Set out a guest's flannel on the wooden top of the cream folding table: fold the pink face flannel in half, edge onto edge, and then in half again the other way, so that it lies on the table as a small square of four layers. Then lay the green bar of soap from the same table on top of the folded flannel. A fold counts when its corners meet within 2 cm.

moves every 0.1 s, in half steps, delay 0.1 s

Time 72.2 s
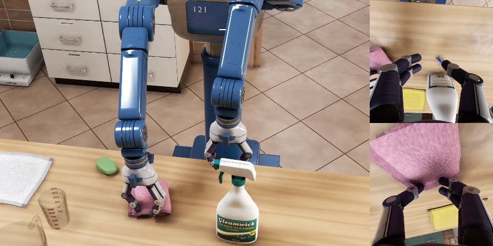C541 R462771478507598479595487472029t500477645i512523646m488523646e462675566 L518746494500600500598500481040t500530645i512472647m488472647e539644566

R503526539i500501501
Rt500499501
hold
Rt500498501
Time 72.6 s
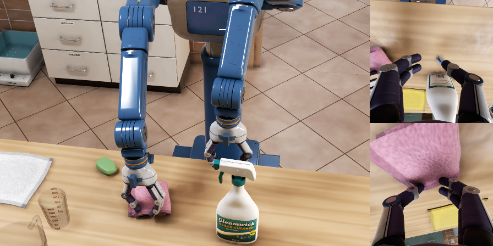C541 R462770477507598479595487472029t500477645i512523647m488523646e462675566 L518746494500600500598500481040t500530645i512472647m488472647e539644566

hold
hold
hold
Rt500500501i500499500
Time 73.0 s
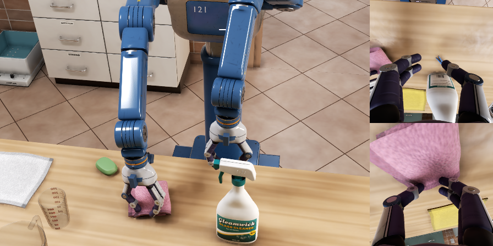C541 R462770478507598479595487472029t500477645i512523647m488523646e462675566 L518746494500600500598500481040t500530645i512472647m488472647e539644566

R501526540508500497500t500504499i500496499m500497499
R498526540507500492500t500509497i500493498m500493498
R497524538505500491500t500511496i500491497m500491498
R497524535504498489500
